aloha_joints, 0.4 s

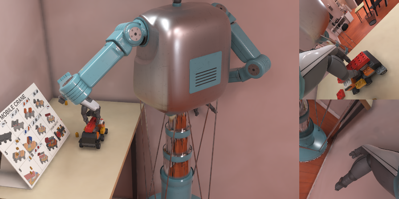R joints -50 14 -4 122 -2 -52 -10, 93 -275 -12, -28 -30 -91, 87 33 -38, 96, tips 15 -12 123, 21 106 124, 4 106 125. L joints -14 59 -9 109 -94 92 61, 194 354 99, 3 -3 -100, 72 69 0, 15, tips 18 -25 124, 17 -65 126, 7 -45 63. Torso joints 436. Base. Camera -1194 1030 982, 72 -52 -45, -59 -81 -1
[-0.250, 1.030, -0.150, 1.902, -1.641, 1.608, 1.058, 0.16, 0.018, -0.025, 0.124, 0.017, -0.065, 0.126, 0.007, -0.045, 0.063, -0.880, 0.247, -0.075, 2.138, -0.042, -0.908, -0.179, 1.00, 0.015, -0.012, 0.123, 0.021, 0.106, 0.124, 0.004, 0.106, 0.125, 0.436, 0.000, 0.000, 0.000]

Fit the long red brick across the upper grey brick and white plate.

[-0.258, 1.029, -0.146, 1.902, -1.642, 1.598, 1.049, 0.00, 0.020, -0.051, 0.116, 0.020, -0.039, 0.116, 0.007, -0.045, 0.063, -0.880, 0.247, -0.075, 2.137, -0.041, -0.909, -0.179, 1.00, 0.015, -0.012, 0.123, 0.021, 0.106, 0.124, 0.004, 0.106, 0.125, 0.436, 0.000, 0.000, 0.000]
